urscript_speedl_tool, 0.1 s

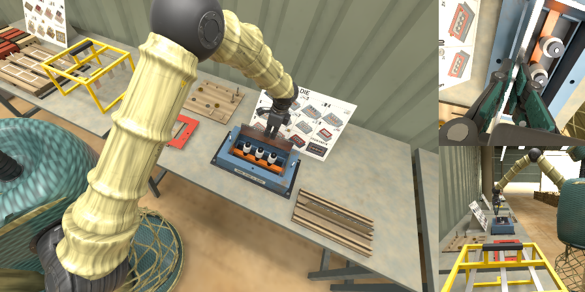R 264 695 558, 3 100 -2, -44 0 -90, 8. Base. Camera 863, 4 82 57, 100 -5 0

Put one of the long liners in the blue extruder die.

speedl(in_tool([0.009, -0.002, 0.019, -0.01, -0.12, 0.00]), a=5)
rq_move(255)
set_base([0.000, 0.000, 0.00])
